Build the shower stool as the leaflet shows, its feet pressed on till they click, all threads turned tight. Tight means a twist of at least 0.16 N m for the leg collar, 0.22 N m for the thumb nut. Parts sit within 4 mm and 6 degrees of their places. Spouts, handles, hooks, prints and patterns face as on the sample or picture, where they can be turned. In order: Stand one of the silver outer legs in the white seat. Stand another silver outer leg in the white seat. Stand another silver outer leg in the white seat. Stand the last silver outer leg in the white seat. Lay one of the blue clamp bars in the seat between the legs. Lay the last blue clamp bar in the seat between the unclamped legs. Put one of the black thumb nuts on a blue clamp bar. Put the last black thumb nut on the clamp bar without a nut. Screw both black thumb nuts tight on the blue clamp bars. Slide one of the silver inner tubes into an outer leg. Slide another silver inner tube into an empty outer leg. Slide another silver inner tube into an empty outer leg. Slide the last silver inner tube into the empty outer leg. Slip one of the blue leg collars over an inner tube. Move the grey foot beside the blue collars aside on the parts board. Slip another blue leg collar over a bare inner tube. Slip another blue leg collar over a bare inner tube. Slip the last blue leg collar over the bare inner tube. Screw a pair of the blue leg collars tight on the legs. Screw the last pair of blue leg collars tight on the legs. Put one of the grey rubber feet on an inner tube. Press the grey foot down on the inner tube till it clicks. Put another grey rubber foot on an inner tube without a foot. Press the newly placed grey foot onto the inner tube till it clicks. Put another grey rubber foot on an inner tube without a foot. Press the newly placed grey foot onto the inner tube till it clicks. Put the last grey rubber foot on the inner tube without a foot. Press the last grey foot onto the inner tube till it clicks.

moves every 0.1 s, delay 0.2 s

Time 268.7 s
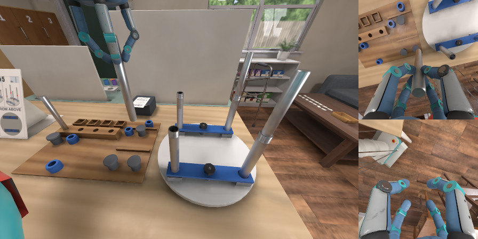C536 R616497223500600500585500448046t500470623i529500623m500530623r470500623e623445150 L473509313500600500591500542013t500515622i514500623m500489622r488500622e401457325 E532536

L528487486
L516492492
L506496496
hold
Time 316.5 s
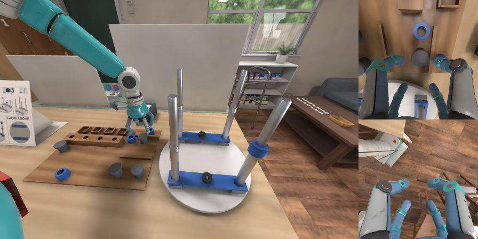C536 R616497223500600500585500447046t500470623i529500623m500530623r470500623e625449151 L459587350500600498433501574066t500540623i539500623m500461623r460500623e414479330 E532536

hold
L500499499
L499501499t500495500i496500500m500504500r504500500
L497509498t500496499i494500499m500505499r505500499
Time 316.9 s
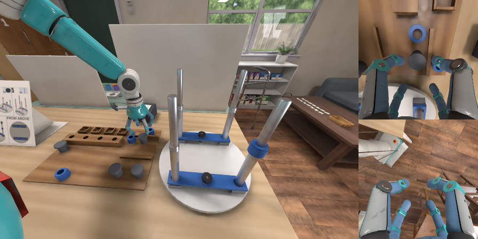C536 R616497223500600500585500447046t500470623i529500623m500530623r470500623e625449151 L458588351500600500433500575066t500540623i539500623m500461623r460500623e415479331 E532536

L496517498t500499500i499500500m500501500r501500500
L496523498t500498500i498500500m500502500r502500500
L497524499t500494499i492500499m500508499r508500499
L498521499t500499500i499500500m500501500r501500500
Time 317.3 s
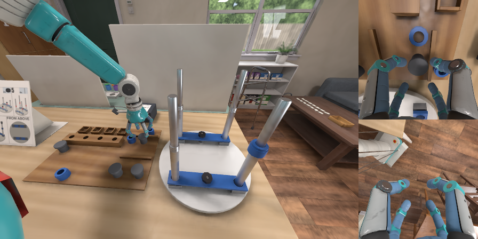C536 R616497223500600500585500447046t500470623i529500623m500530623r470500623e625449151 L457595350500600500433500575059t500537623i536500623m500464623r463500623e417484330 E532536

L500516499r500500501
L500508500t500502501m500497501
hold
hold
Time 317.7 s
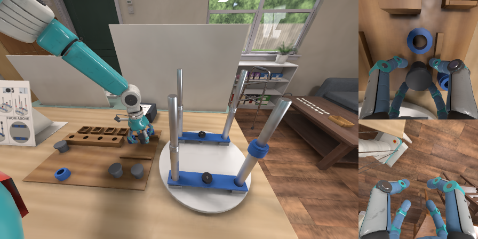C536 R616497223500600500585500447046t500470623i529500623m500530623r470500623e625449151 L456602350500600500433500575055t500535623i534500623m500466623r466500623e418489330 E532536

Lt500498500i499500500m500501500r502500500
Lt500495500i496500501m500505500r506500500
Lt500495500
Lt500495500i495500500m500505500r506500500
Lt500495500i494500500m500505500r506500500
Lt500495500i494500500m500505500r506500500
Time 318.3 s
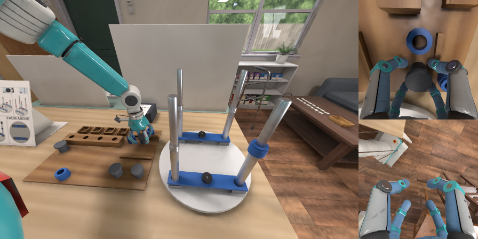C536 R616497223500600500585500447046t500470623i529500623m500530623r470500623e625449151 L456602350500600500433500575050t500531623i532500623m500468623r469500623e419490329 E532536

Lt500495500i495500500m500505500r506500500
Lt500495500i494500500m500505500r506500500
Lt500495500i494500500m500505500r506500500
Lt500495500i494500500m500505500r506500500
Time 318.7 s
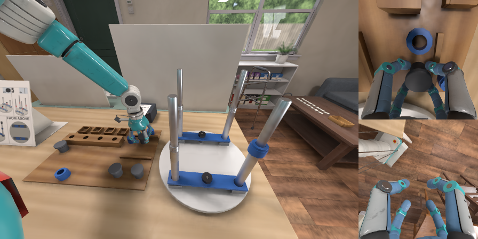C536 R616497223500600500585500447046t500470623i529500623m500530623r470500623e625449151 L456602350500600500433500575038t500525623i526500623m500473623r476500623e419490329 E532536

Lt500499500i499500500m500505500r501500500
Lt500497498i494500497m500505498r506500497
Lt500493496i488500494m500510495r512500494
Lt500489495i483500492m500515493r517500492
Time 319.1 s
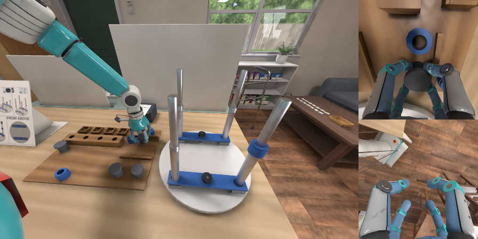C536 R616497223500600500585500447046t500470623i529500623m500530623r470500623e625449151 L456602350500600500433500575031t500522624i523500624m500477624r479500624e419490330 E532536

hold
L500493499
L500485499r515500493
L504483492
